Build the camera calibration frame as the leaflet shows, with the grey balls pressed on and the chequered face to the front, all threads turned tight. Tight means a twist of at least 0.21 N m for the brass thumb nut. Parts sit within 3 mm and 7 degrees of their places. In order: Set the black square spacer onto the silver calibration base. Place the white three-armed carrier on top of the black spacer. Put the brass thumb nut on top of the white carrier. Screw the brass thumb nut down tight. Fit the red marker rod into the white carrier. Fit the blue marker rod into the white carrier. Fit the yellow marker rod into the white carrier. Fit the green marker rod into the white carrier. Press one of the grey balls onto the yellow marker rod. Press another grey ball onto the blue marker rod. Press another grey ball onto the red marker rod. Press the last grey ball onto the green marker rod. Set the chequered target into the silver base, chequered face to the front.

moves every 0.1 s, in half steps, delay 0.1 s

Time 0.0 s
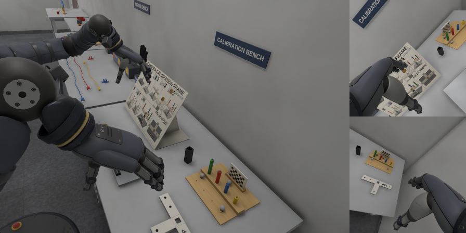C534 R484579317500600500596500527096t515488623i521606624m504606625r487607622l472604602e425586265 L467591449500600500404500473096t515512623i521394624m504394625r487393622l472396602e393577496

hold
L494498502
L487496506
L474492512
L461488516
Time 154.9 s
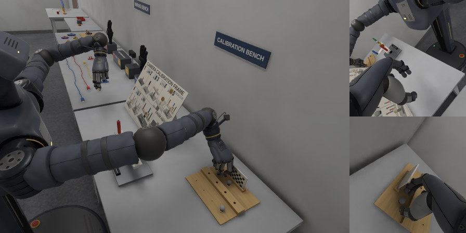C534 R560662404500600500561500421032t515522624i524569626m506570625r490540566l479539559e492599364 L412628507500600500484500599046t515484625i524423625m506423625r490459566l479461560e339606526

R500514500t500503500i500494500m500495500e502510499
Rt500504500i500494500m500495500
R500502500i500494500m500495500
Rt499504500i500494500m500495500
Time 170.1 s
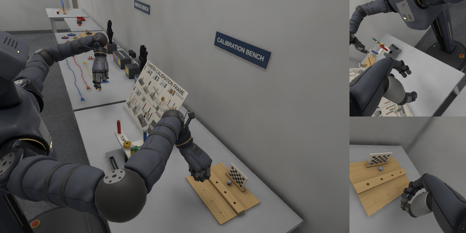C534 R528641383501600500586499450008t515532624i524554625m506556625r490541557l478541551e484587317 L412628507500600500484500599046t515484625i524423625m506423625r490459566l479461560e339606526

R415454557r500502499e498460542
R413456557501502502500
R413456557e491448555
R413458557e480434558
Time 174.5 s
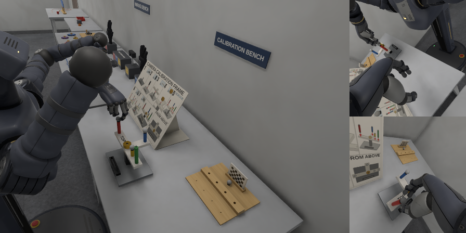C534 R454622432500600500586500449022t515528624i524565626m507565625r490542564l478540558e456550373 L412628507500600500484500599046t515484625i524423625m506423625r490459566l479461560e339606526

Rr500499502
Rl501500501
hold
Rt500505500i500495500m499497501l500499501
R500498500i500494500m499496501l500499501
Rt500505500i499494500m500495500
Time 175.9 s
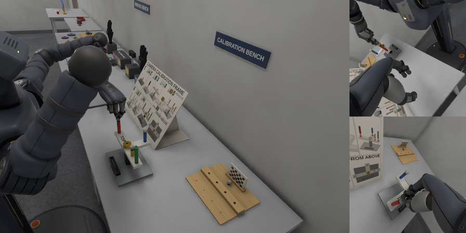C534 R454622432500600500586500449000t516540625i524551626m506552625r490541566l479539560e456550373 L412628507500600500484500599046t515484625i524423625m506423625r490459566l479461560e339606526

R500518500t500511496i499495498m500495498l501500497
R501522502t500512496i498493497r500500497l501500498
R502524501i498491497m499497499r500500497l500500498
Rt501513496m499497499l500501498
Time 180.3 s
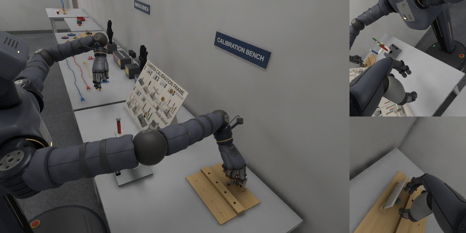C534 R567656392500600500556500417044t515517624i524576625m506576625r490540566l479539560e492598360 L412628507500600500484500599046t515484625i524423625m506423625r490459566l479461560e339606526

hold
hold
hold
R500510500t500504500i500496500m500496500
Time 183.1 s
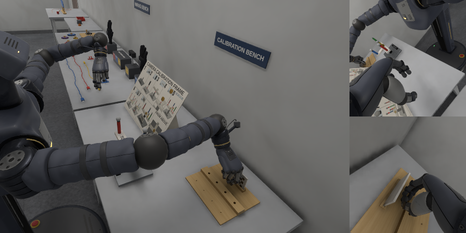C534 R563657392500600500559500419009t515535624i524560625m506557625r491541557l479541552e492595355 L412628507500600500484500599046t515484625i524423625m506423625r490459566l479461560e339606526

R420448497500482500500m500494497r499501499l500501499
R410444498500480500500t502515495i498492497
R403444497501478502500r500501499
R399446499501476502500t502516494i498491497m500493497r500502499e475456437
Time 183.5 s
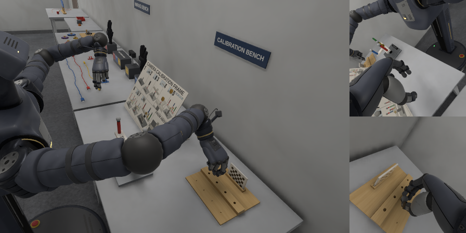C534 R544646391501600500570499429009t515535624i524560625m506557625r490542556l478542551e488585339 L412628507500600500484500599046t515484625i524423625m506423625r490459566l479461560e339606526

R399448499501476502500e473460445
R399448499501478502500e473466452
R399450499499478502500e475470457
R399450499499478502500e475472464
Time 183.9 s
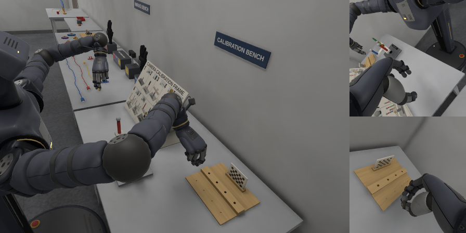C534 R523635391501600500581499442008t515535624i524560625m506557625r490543556l478542551e483577328 L412628507500600500484500599046t515484625i524423625m506423625r490459566l479461560e339606526

R398452499501478502500e475476466
R398452499501476502500e474476470
R398454499499476502500e474474476
R398456499499478502500e472470483
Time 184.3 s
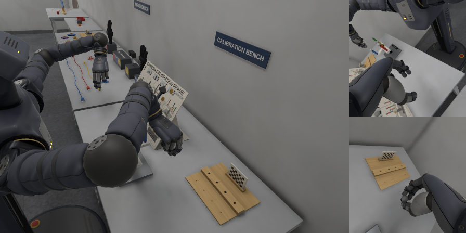C534 R501625391501600500590499457008t515535624i524560625m506557625r490543556l478542551e477571321 L412628507500600500484500599046t515484625i524423625m506423625r490459566l479461560e339606526

R406462501499480502500e465460487
R417468502501482502500e464458492
R432478502501486502500e474470495
R448488499499488502500
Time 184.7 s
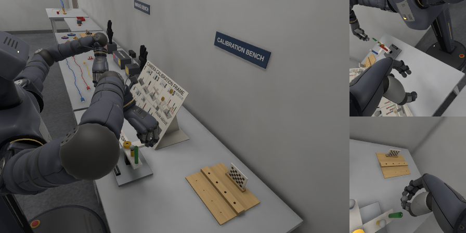C534 R483618391501600500595499469008t515535624i524560625m506557625r490543556l478542551e470564319 L412628507500600500484500599046t515484625i524423625m506423625r490459566l479461560e339606526

R466498500499492502500
R481502499501496502500
R492504500
hold
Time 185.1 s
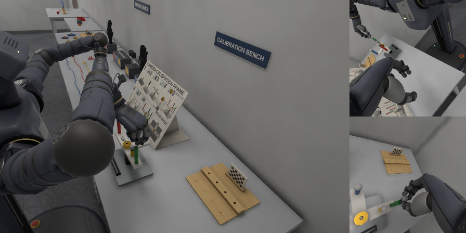C534 R478618391500600500596500473008t515535624i524560625m506557625r490543556l478542551e469563319 L412628507500600500484500599046t515484625i524423625m506423625r490459566l479461560e339606526

hold
R500500500
hold
R497500497
R496500495
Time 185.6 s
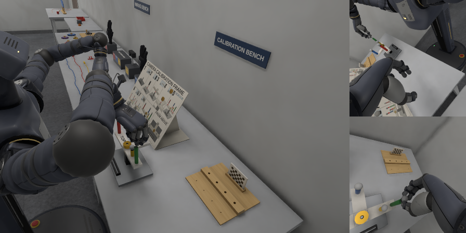C534 R478618391500600500596500473008t515535624i524560625m506557625r490543556l478542551e469563319 L412628507500600500484500599046t515484625i524423625m506423625r490459566l479461560e339606526

R499502496
R499504498
R500508500
R500510500t502515495i498489496
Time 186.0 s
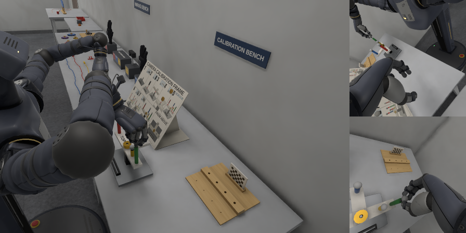C534 R478619390500600500596500473008t515535624i524560625m506557625r490543556l478542551e469563318 L412628507500600500484500599046t515484625i524423625m506423625r490459566l479461560e339606526

R500512500
R500512500
hold
hold
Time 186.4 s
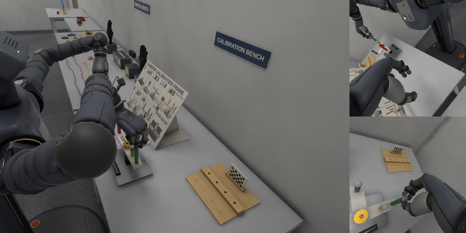C534 R478621390500600500596500473008t515535624i524560625m506557625r490543556l478542551e470564319 L412628507500600500484500599046t515484625i524423625m506423625r490459566l479461560e339606526

Rt501512496i498493497m500496498
Rt500504499i499498499m500498499
Rt500499500i500501500m500501500
Rt500498500i500502500m500502500
Rt500497500i500503500m500504500
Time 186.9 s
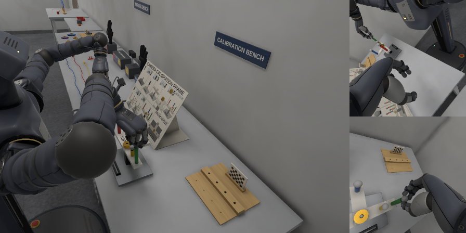C534 R478621390500600500596500473011t515533624i524561625m506558624r490543556l478542551e470564319 L412628507500600500484500599046t515484625i524423625m506423625r490459566l479461560e339606526

Rt500496500i500504500m500505500
Rt500496500i500505500m500508501r500498503l501498502
Ri500502500m500505501r500499503l500498505
Rr500498506l500499504
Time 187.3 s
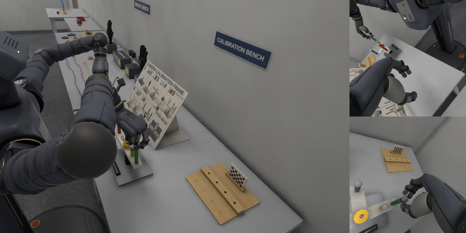C534 R478621390500600500596500473022t515529624i524566625m506565625r490542558l479540552e470564319 L412628507500600500484500599046t515484625i524423625m506423625r490459566l479461560e339606526

R500496500t500499500r500499504l500499503
R500490500l500500502
R500484500r500500502
R500484500r500500502l501500502
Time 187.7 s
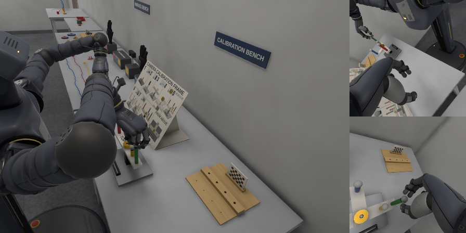C534 R478620390500600500596500473023t515528624i524566625m506566625r490541562l478539557e470564319 L412628507500600500484500599046t515484625i524423625m506423625r490459566l479461560e339606526

R500490500r500500502
Rr500500502l501500502
Rr500500502
Rl500500501
Rt500504500i500497500m500496500r500499501
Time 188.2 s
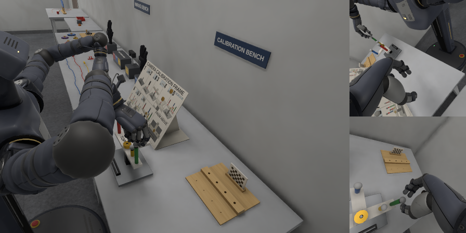C534 R478618390500600500596500473023t515528624i524566625m506566625r490541566l479539559e469563318 L412628507500600500484500599046t515484625i524423625m506423625r490459566l479461560e339606526

R500498500m500495500
Rt500504500i500496500m500495500
Rt500504500i500496500m500495500
Rt500504500m500495500
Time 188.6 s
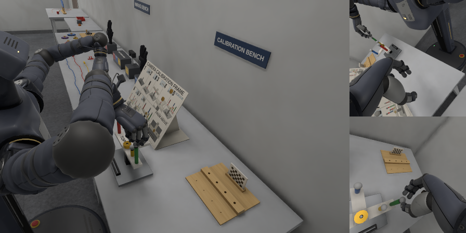C534 R478618390500600500596500473013t515532624i524561625m506560625r490540566l479539559e469563319 L412628507500600500484500599046t515484625i524423625m506423625r490459566l479461560e339606526

Rt500504500i500496500m500495500
R500502500t500504500i500496500m500495500
R500504500t500504500i500496500m500495500
R500506500t500504500i500496500m500495500
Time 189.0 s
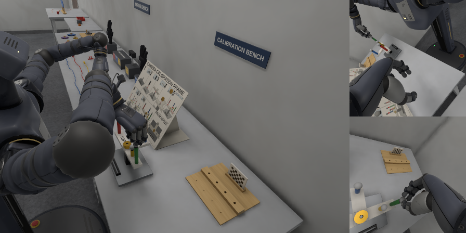C534 R478618391500600500596500473003t515537624i524556625m506553626r490540566l479539559e470563319 L412628507500600500484500599046t515484625i524423625m506423625r490459566l479461560e339606526

R500510500i500496500m500499500
R500512500t499499500i500496500
R500516500t500504498i499499499m500497498
R502520499t500508498i498498499m500495498r500501498l500500499
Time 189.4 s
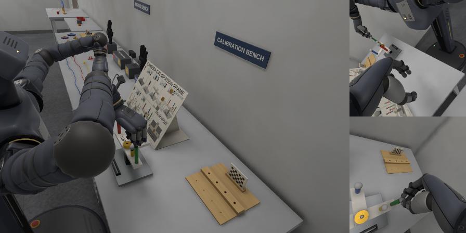C534 R478619391500600501596500472000t515538624i524554625m506552625r490540566l479539559e470564319 L412628507500600500484500599046t515484625i524423625m506423625r490459566l479461560e339606526

R501522498i499499499r500500497l500500498
Rt500507498r500500497l501500497
Ri499497499r500500498
R502520499
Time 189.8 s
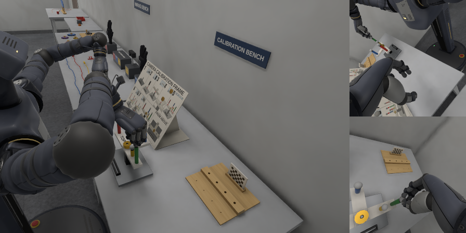C534 R478619391501600501596500472000t516540624i524555625m506551625r490540563l479539557e470564319 L412628507501600500484500599046t515484625i524423625m506423625r490459566l479461560e339606526

hold
hold
R502510499t500503499i500498499m500498499
R502500499t500501500i501500500m500501500
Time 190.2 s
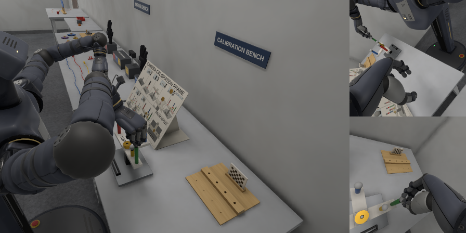C534 R478619391500600501596500473000t516539624i524556625m506551625r490540563l479539556e470564319 L412628507501600500484500599046t515484625i524423625m506423625r490459566l479461560e339606526

R502488499t500498500i500501500m500502500
R502476499t500497500i499503500m500504500e488490495
R512468498500496500500t500494500i499506500m500508500r500500501l500500501
R529472500500490500500t500486500i500513500m500516500r500500502l500500502
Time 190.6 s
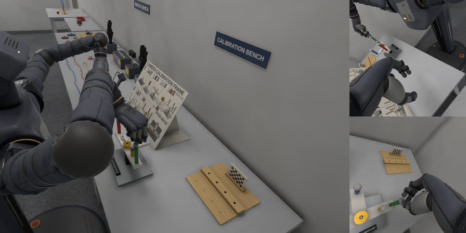C534 R479615391500600500596500474006t515536624i524559625m506555625r490540563l479539557e468563318 L412628507500600500484500599046t515484625i524423625m506423625r490459566l479461560e339606526

R554484499500486500500t500489500i500510500
R575498499500484500500r500500502l500500502
R589510499500482500500
R598516498499480498500e518540476
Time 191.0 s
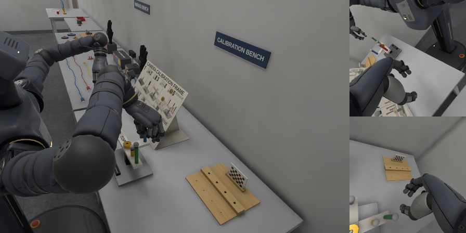C534 R493614390499600500599501485028t515526624i524569625m506568625r490540565l479539559e472570313 L412628507500600500484500599046t515484625i524423625m506423625r490459566l479461560e339606526

R602522499501478498500e515538479
R604524498501476498500e516538483
R604528498499476498500e517538489
R602530499500478500500e517534495
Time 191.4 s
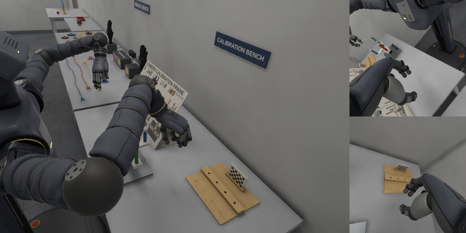C534 R515619390499600499600501502029t515525624i524569625m506569625r490540566l479539559e475578310 L412628507500600500484500599046t515484625i524423625m506423625r490459566l479461560e339606526

R600532499502478499500e516532499
R600532499501478498500e518528503
R600534499501478498500e520526511
R600534499501478498500e522526517
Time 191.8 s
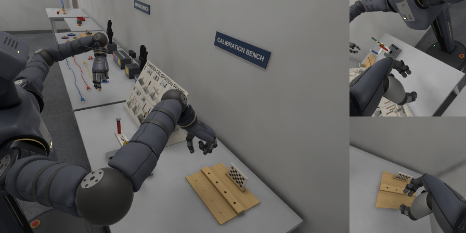C534 R537625389499600499598501518029t515525624i524569625m506569625r490540566l479539559e479583311 L412628507500600500484500599046t515484625i524423625m506423625r490459566l479461560e339606526

R598538500502478499500e521524523
R598538500502476499500
R598538500501476498500
R596540501501478498500
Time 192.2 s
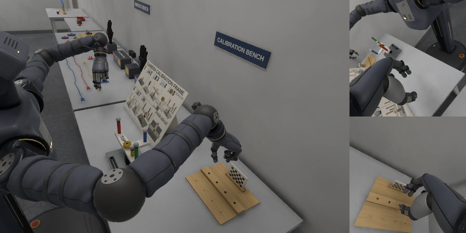C534 R558634389499600500594501535029t515525624i524569625m506569625r490540566l479539559e484589318 L412628507500600500484500599046t515484625i524423625m506423625r490459566l479461560e339606526

R586540502501480498500
R574536503501482498500
R557532504501486498500
R540528503502490499500
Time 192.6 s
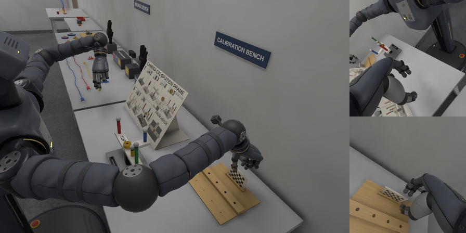C534 R574642389500600500589500546029t515525624i524569625m506569625r490540566l479539559e490596327 L412628507500600500484500599046t515484625i524423625m506423625r490459566l479461560e339606526

R525520501502492499500
R515514500
hold
R501502502
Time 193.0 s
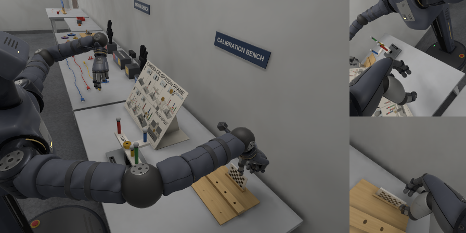C534 R578645389500600500587500550029t515525624i524569625m506569625r490540566l479539559e491599331 L412628507500600500484500599046t515484625i524423625m506423625r490459566l479461560e339606526

hold
hold
R500510500t500504500i500496500m500496500
R499520498
